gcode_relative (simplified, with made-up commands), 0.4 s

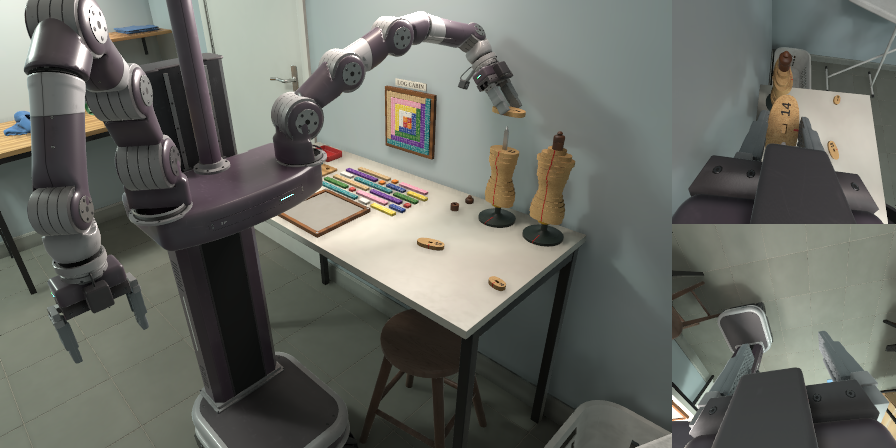R 307 -400 1006, 0 0 -100, 0 -100 0, 94. L 323 716 1111, 67 -7 -74, -10 -99 -1, 43. Base. Camera 1003 -499 1514, -67 56 -49, 67 74 -6

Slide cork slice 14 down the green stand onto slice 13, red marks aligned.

T2 G91 G1 X0.1 Y0.7 Z-12.1 A0.0 B0.0 C0.0 S33.0
